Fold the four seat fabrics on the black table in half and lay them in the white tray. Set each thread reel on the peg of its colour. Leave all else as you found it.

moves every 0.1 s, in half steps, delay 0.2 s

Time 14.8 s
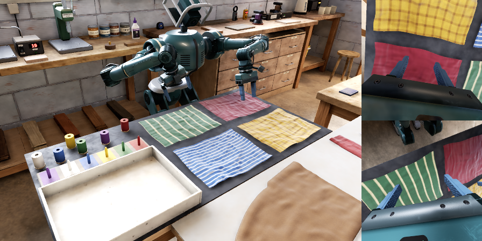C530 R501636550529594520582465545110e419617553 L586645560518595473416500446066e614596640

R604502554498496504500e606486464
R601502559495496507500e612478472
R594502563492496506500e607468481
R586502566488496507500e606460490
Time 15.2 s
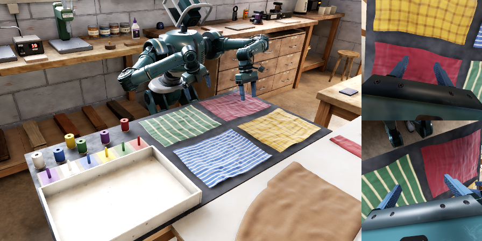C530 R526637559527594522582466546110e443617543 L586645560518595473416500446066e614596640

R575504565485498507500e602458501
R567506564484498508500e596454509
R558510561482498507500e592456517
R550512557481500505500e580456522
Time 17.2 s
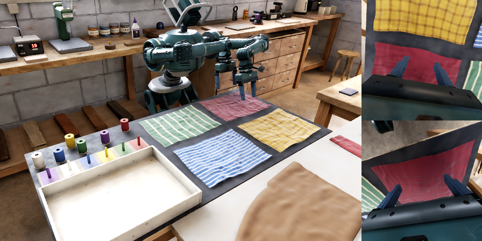C530 R564645596513597480584500554110e502588556 L586645560518595473416500446066e614596640

R500536500 L501536502
R500538500500500500486 L501536502
R500536500 L501536502
R500536500500500500486 L501536502500502500500
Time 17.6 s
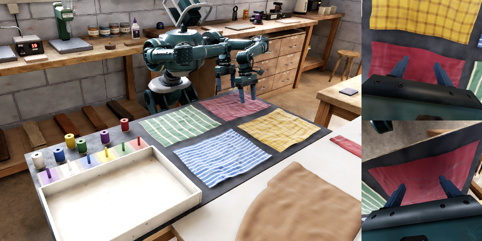C530 R564650596513597480584500554087e502590556 L586650560518595473416500446066e614599640

R500536500 L501536502
R500534500 L503534500
R500522500 L501524502
R501508502 L501510502
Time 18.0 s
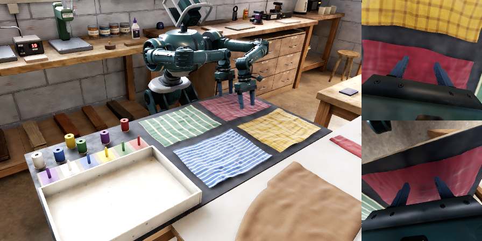C530 R564658596513597480584500554064e504594556 L586658561517595473415500447066e615603640

hold
R500500500
hold
R499502498 L499502498
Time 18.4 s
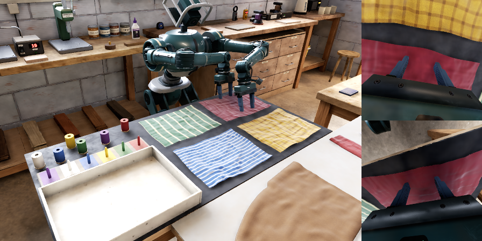C530 R564661596513597480584500554064e504596556 L586661561517595473415500447066e615604640

R500504500 L500504497
R502506499 L502506499
R502506499 L502508499
R500504500 L502508499
R500504500 L500506497
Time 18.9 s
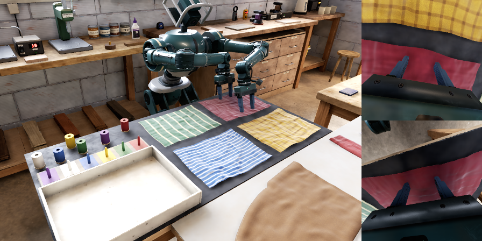C530 R564662596513597480584500554064e504596555 L587662561517595473415500447066e615605640

R500504500 L502506499
R502504499 L502506499
R502504499 L502506499500500500497
hold
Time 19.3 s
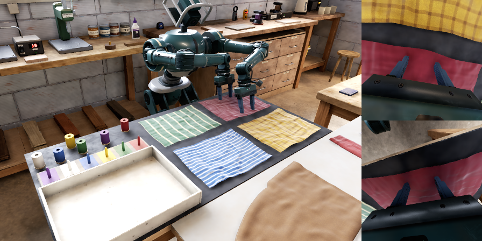C530 R564663596513597480584500554064e504597555 L587663560517595472415500447065e615605640

hold
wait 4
R502502499 L502508499
R500504497
R500506497
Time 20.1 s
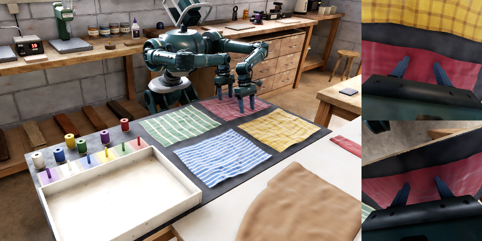C530 R564663595513597480584500554064e504597555 L587663560517595472415500447063e615606640

R502506499
R502508499 L502506499
hold
R502506499 L502508499
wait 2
R502506499500500500490 L502508499500498500492
R502506499500500500490
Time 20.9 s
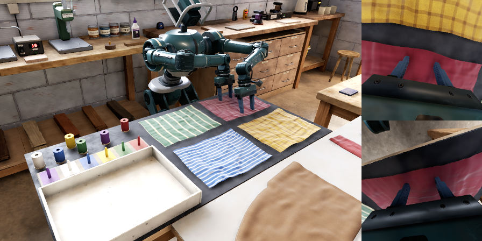C530 R564664595513597480584500554064e504597555 L587663560517595472415500447063e615606640

hold
R499504498501500502503
R499506498501500502495 L500508500501500502494
R500506500500500500490
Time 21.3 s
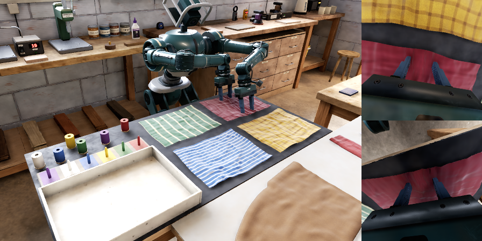C530 R564664595513597480584500554054e504597555 L587663560517594472416500446055e615606640

hold
R500506500500500500503
R500506500501500502496 L500508500500500500492
hold
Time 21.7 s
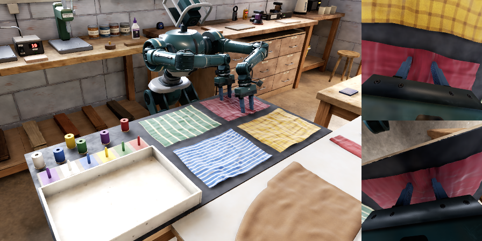C530 R564664595513597480584500554048e504598555 L587663560517595473416500446050e615606640

hold
R499506498
R499508498500500500490 L500508500501500502494
R499508498500500500490
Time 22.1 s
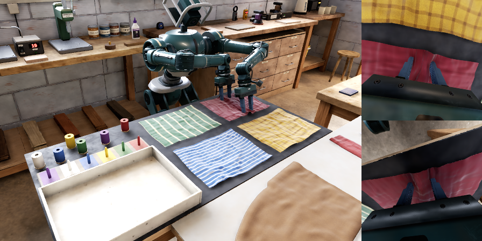C530 R564664595513597480584500554044e504598555 L587663560517594472416500446043e615606640

R500506500500500500503
hold
R500508500500500503492 L500508500500500500492
R499506498500500503490
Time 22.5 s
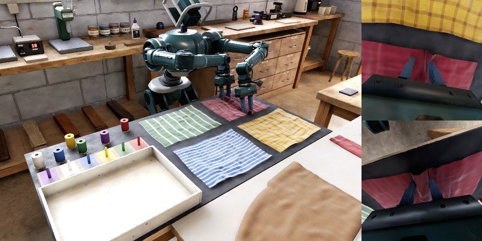C530 R564664595513597480584499554037e504598555 L587663560517595473416500446037e615606640

hold
R499506498500500500503 L500510500
R499508498500500500495 L500508500501500502494
hold
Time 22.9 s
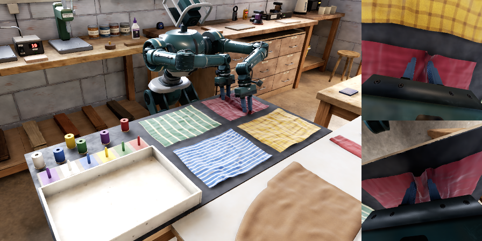C530 R564664595513597480584500554029e504598555 L587663560517594472416500446030e615606640

hold
R499506498
R500506500501500502492 L500510500500500500493
hold
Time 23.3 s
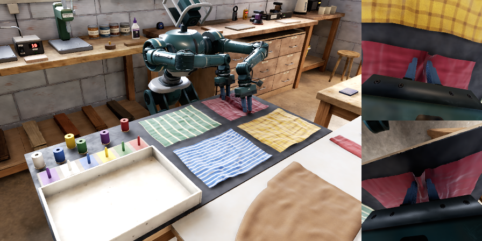C530 R564664595513597480584500554025e504598555 L587663560517595472416500446024e615606640

L500508500
hold
R497508500500500500494 L500508500501500502492
hold
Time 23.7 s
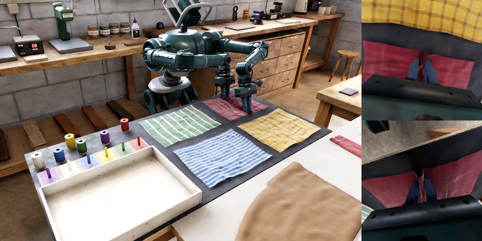C530 R564664595513597480584500554017e504598555 L587663560517594472416500446018e615606640

hold
R498506501
R498506501501500502496 L500510500500500500497
R500508500
L500508500
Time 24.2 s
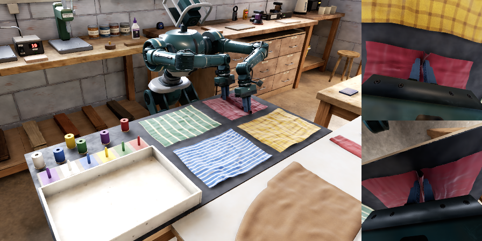C530 R564664595514597480584499554011e504598555 L587663560517595472416499446011e615606640

hold
R500506500501500502495
hold
hold
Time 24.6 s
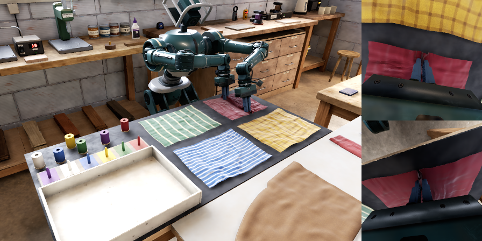C530 R564664595513597480584500554003e504598555 L587663560517594472416500446007e615606640

hold
R500508500
hold
hold
L500510500
R500506500
hold
L500508500
R500508500
hold
hold
R500506500
hold
L500510500
R500508500
L500508500
hold
hold
R500506500
L500510500
hold
L500508500
R500508500
hold
hold
L500510500
R500506500
hold
L500508500
R500508500
hold
hold
R500506500
L500510500
hold
R500508500 L500508500
hold
hold
hold
R500506500 L500510500
hold
L500508500
R500508500
hold
hold
R500506500 L500510500
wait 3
L500508500
R500506500498500501500 L500508500503502500500
R500504500 L500506500
R500502500 L500502500
R500490500 L500492500500500500495
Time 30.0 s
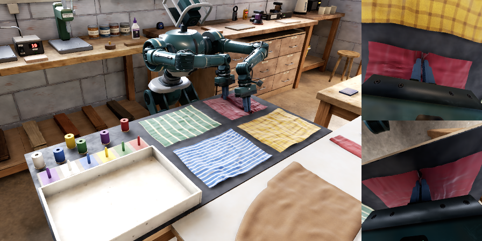C530 R564664595513597480584500554002e504598555 L587663560517595473415500447006e615606640

R500476500 L499478498
R498470501 L500470500
R498470501 L502468499
R500470500 L502468499
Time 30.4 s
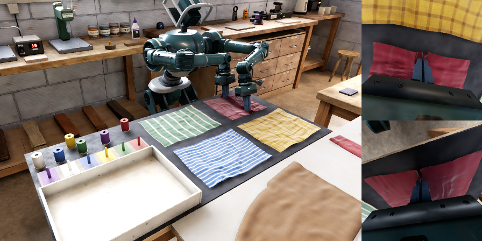C530 R564661595513597480584500554002e504596555 L587661560517595473415500447003e615605640

R500468500 L500468497
R498464501 L499466498
R498460501499500498500 L500460500499500498500
R500460500 L502458499
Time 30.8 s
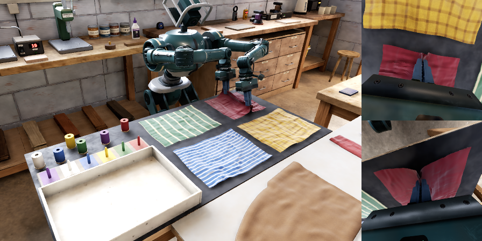C530 R564654595513597479584500554002e503593556 L587654560517595473415500447003e615602640

R500460500 L502458499499498498500
R500458500497500500500 L502458499496498498500
R498458501 L500458497496500498500
R501460502499500498500 L502460499
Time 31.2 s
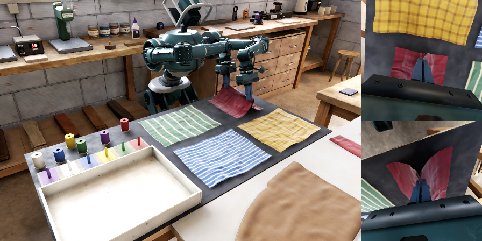C530 R564645595513597479584500554002e502588556 L587645560518594472415500447003e614598640

R500458500499500498500 L502458499499500498500
R498458501 L500458497497500497500e494474502
R500458503497500500500 L500458497e493476501
R498460501 L500460497496500498500e494478502
